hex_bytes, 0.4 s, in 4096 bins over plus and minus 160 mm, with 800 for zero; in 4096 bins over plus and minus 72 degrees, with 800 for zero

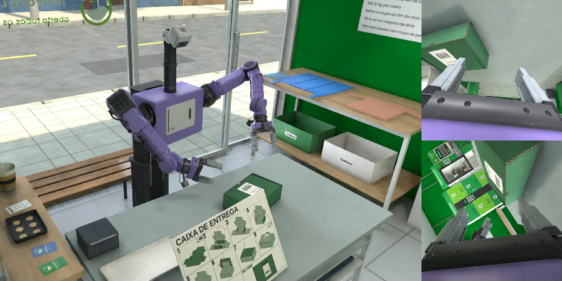R 63 853 1414, 95 29 11, -31 91 26, 94. L 305 813 1618, 20 86 -46, 91 0 41, 94. Base. Camera 1001, 2 44 90, 100 -5 0

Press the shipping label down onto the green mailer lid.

80F7EF7DE80080080000080380A7F2800800800000800800800
